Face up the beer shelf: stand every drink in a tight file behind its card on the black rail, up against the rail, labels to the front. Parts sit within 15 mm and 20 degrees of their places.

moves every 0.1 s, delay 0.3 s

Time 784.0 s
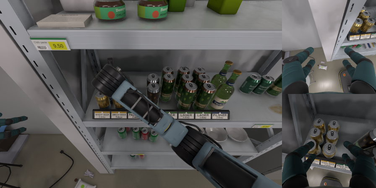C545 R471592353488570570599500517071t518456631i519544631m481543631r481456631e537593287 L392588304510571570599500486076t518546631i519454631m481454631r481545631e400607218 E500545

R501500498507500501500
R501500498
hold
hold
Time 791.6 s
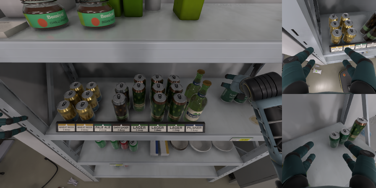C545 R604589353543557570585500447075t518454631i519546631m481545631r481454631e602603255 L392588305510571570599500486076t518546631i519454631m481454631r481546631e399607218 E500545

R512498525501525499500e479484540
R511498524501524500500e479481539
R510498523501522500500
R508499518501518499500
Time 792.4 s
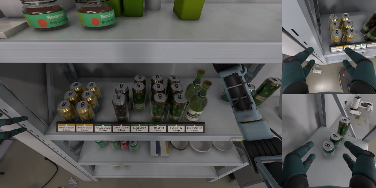C545 R613589368573556539548500412075t518454631i519546631m481545631r481454631e588595281 L392588304510571570599500486076t518546631i519454631m481454631r481546631e399608218 E500545

hold
hold
hold
hold
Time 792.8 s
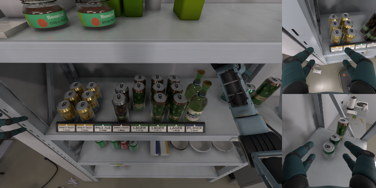C545 R614588370575556535542500409075t518454631i519546631m481545631r481454631e586592284 L392588304510571570599500486076t518546631i519454631m481454631r481546631e399608218 E500545

hold
R500500499
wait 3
R505505501499500502500
R511513504499500504500
R519523507497500507500
R523531509497500508500
R524537509496500509500
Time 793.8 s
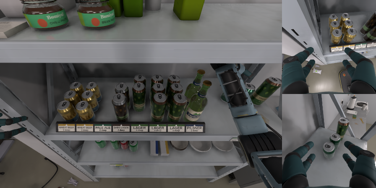C545 R614589370575556535542500409075t518454631i519546631m481545631r481454631e586592284 L392588304510571570599500486076t518546631i519454631m481454631r481546631e399608218 E500545

R523540508497500508500
R519542507497500507500
R515541505498500506500
R510536503
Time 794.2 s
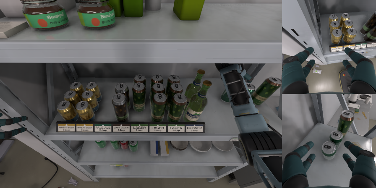C545 R620599373570564532541500409075t518454631i519546631m481545631r481454631e586592284 L392588304510571570599500486076t518546631i519454631m481454631r481546631e399608218 E500545

R506527502
R503516500500499501500
hold
hold
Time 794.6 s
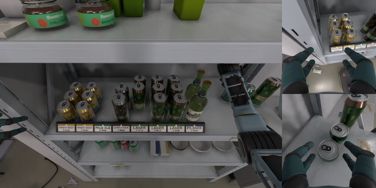C545 R626611375566569529541500409075t518454631i519546631m481545631r481454631e585592285 L392588304510571570599500486076t518546631i519454631m481454631r481546631e399608218 E500545

hold
hold
R501500499t500511500i500488500m500488500r500512500
hold
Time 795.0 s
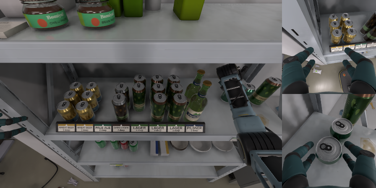C545 R627617376565570530542500409075t518454631i519546631m481545631r481454631e585592284 L392588304510571570599500486076t518546631i519454631m481454631r481546631e399608218 E500545

Rt500511500i500488500m500488500r500512500
Rt500501500i500497500m500497500r500503500
Rt500507499i500490499m500488499r500511499
Rt500513497i500480496m500478496r500521496
Rt500516496i500476494m500474494r500526494
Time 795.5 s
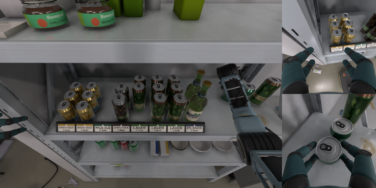C545 R627617376565570530542500409057t518463632i519536631m481537631r481463631e585592284 L392588304510571570599500486076t518546631i519454631m481454631r481546631e399608218 E500545

Rt500515497
R500498499
R500496499500500501500
R500493499
R500491498500500501500
R500491498
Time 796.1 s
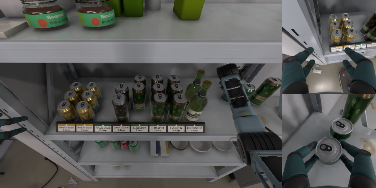C545 R627617376564571530542500409053t519465631i519534631m481535631r481465631e585592284 L392588304510571570599500486076t518546631i519454631m481454631r481546631e399608218 E500545

hold
R499495498
R499497498e503497501
hold
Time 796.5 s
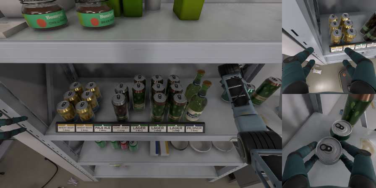C545 R627615376564571530542500409052t519465631i519534631m481535631r481465631e585592284 L392588304510571570599500486076t518546631i519454631m481454631r481546631e399608218 E500545

hold
hold
R495498495500497500500
R491498491500494501500
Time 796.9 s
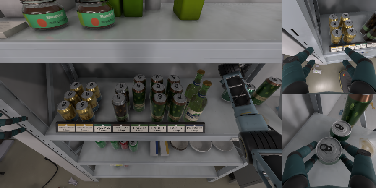C545 R627614376564571529542500409052t519465631i519534631m481535631r481465631e586591285 L392588304510571570599500486076t518546631i519454631m481454631r481546631e399608218 E500545

R488499487500491501500
R488500486500490500500
R488500484500489500500
R487500482500487500500
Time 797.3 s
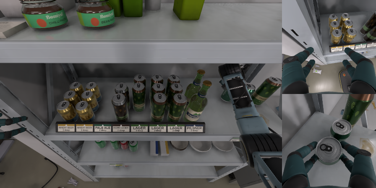C545 R625614375563571531544500410052t519465631i519534631m481535631r481465631e587593283 L392588304510571570599500486076t518546631i519454631m481454631r481546631e399608218 E500545

R485499478499484500500
R483499474499480500500
R483499472500479500500
R484499473500479500500
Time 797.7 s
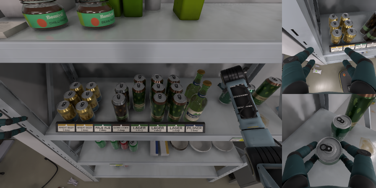C545 R620614370557572540557501418052t519465631i519534631m481535631r481465631e590598276 L392588304510571570599500486076t518546631i519454631m481454631r481546631e399607218 E500545

R487500477500482500500e516506469
R491501482499486500500
R494505489
R497507494500496500500
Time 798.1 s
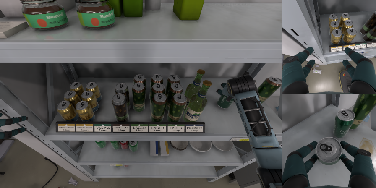C545 R615615362546571553575501434052t519465631i519534631m481535631r481465631e595604263 L392588304510571570599500486076t518546631i519454631m481454631r481546631e399608218 E500545

R498506497
R499502498500499500500
hold
hold
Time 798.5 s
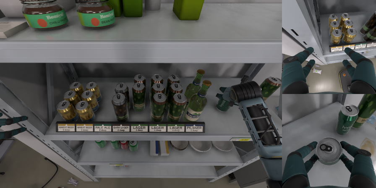C545 R612617359540572557581500442052t519465631i519534631m481535631r481465631e598605257 L392588304510571570599500486076t518546631i519454631m481454631r481546631e399607218 E500545

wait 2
R500501499t500507499i500488498m500487498r500513498
R500500499t499500500i500499500m500500501r500500501
Rt500498500i500502500m500502500r500498500
Rt500496500i500504500m500504500r500496500
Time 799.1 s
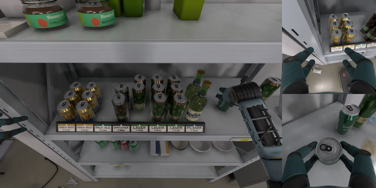C545 R612617359540572557582500442053t519465631i519534631m481535631r481464631e598605256 L392588304510571570599500486076t518546631i519454631m481454631r481546631e399607218 E500545

R500499499t500490500i500511500m500510499r500490499
R500497498t500489500i500512500m500510500r500490500
R500489497501500500500t500493500i500508500m500507500r500493500
R499479496502500499500t500498500i500503500r500498500
R497464493504500497500
R495452491506499496500e508492503
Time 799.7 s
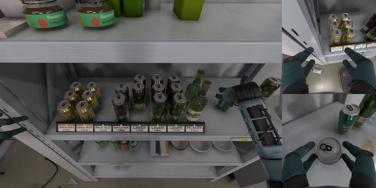C545 R612617359540572557582500442071t519456631i519544631m481544631r481456631e598605257 L392588304510571570599500486076t518546631i519454631m481454631r481546631e399607218 E500545

R497447488508496495500e512491497
R501450487509493494500e515491490
R510459489509487494500
R518469493508483495500
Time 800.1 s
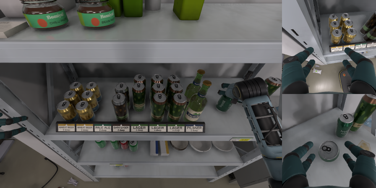C545 R611607357542569560582500443077t519453631i519547631m481546631r481454631e599604257 L392588304510571570599500486076t518546631i519454631m481454631r481546631e399607218 E500545

R527479500506480497500
R534487509504480498500
R542493521503482500500
R547497531502485500500
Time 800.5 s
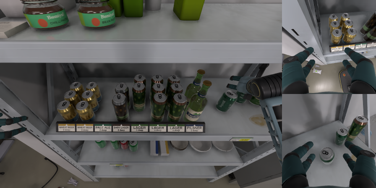C545 R613593354539560569587500451077t519453631i519547631m481546631r481454631e605601252 L392588304510571570599500486076t518546631i519454631m481454631r481546631e399608218 E500545

R547498538502489500500
R544499539501492500500
R536498533501495500500
R526499524501497500500
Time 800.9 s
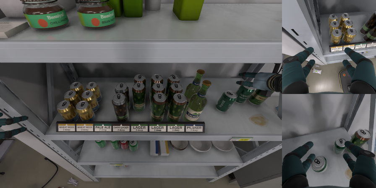C545 R624589359523557579596500472077t519453631i519547631m481547631r481454631e609597252 L392588305510571570599500486076t518546631i519454631m481454631r481546631e399608219 E500545

R514499513
hold
hold
hold
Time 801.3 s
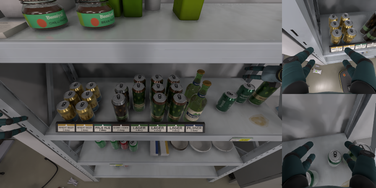C545 R639589372514557581598501482077t519453631i519547631m481547631r481454631e610589261 L392588304510571570599500486076t518546631i519454631m481454631r481546631e399608218 E500545

hold
hold
hold
hold
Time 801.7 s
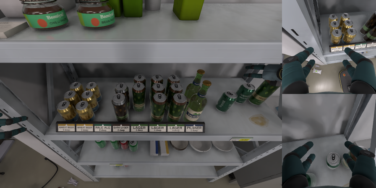C545 R640589374514556582598501482077t519453631i519547631m481547631r481454631e610589263 L392588304510571570599500486076t518546631i519454631m481454631r481546631e399608218 E500545

R499499499
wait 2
B497497500
B490488500
B481475500
B473465500
B468460500
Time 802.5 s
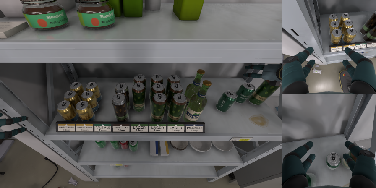C545 R640589374515556582598500482077t519453631i519547631m481547631r481454631e610589262 L392588304510571570599500486076t518546631i519454631m481454631r481545631e400607218 E500545

B468461500
B474468500
B483479500
hold
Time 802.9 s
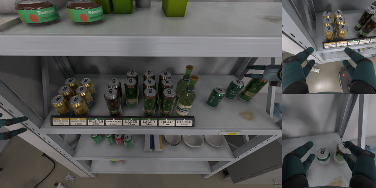C545 R641589373515556582598500482077t519453631i519547631m481547631r481454631e611589261 L393588303510571570599500486076t518546631i519454631m481454631r481546631e400608217 E500545

hold
hold
hold
hold
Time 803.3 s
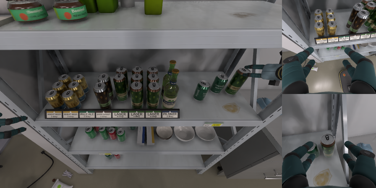C545 R639589375514556582598501482077t519453631i519547631m481547631r481454631e607589265 L390587305510571570599501486076t518546631i519454631m481454631r481546631e396608220 E500545

hold
R503499496500500500500
hold
hold
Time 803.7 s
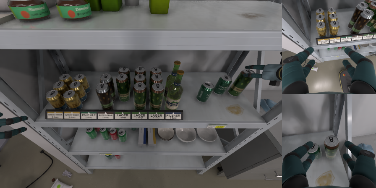C545 R640589374515556582598500482077t519453631i519547631m481547631r481454631e611589262 L392588304510571570599500486076t518546631i519454631m481454631r481546631e400607217 E500545

hold
hold
hold
hold
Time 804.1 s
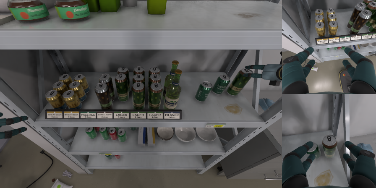C545 R640589374515556582598500482077t519453631i519547631m481547631r481454631e609589263 L392588305510571570599500486076t518546631i519454631m481454631r481546631e398607219 E500545

R502503505498500500500
R503507514495500501500
R505514523492500501500
R506520529490500502500
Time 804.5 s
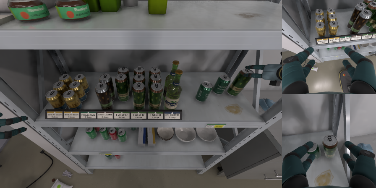C545 R640589374515556581598500482077t519453631i519547631m481547631r481454631e610589263 L392588304510571570599500486076t518546631i519454631m481454631r481546631e399608218 E500545

R507525529489500502500
R506527526490500501500
R504524518493500500500
R502519510496500500500
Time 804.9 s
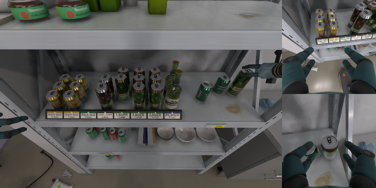C545 R642593381514563577598501482077t519453631i519547631m481547631r481454631e607584271 L392588304510571570599500486076t518546631i519454631m481454631r481546631e399608218 E500545

R501511504
R500505501499501500500
R500501499
hold
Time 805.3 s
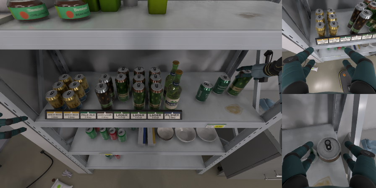C545 R644602388512570571598500483077t519453631i519547631m481547631r481454631e602576282 L392588304510571570599500486076t518546631i519454631m481454631r481546631e399608218 E500545

hold
hold
Rt500513500i500488500m500489500r500512500
hold
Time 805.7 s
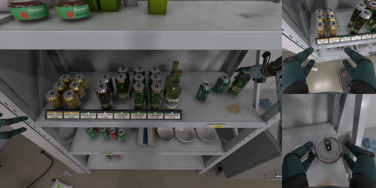C545 R644604389513571570598500482077t519453631i519547631m481547631r481454631e601575283 L392588304510571570599500486076t518546631i519454631m481454631r481546631e399608218 E500545

Rt500513500i500488500m500489500r500512500
Rt500501500i500495500m500496500r500505500
Rt500501500i500499500m500499500r500501500
Rt500508499i500488498m500488498r500511498
Rt500516497i500477495m500477495r500523495
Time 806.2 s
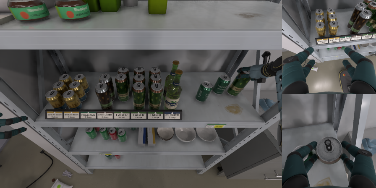C545 R644604389513571570598500482058t519464631i519538631m481538631r481463631e601575283 L392588304510571570599500486076t518546631i519454631m481454631r481546631e399608218 E500545

Rt500521495i500470492m500470492r500530492
R500498498
R500496499t500519496m500472493
R500493499499500500500i500471493
R499491499
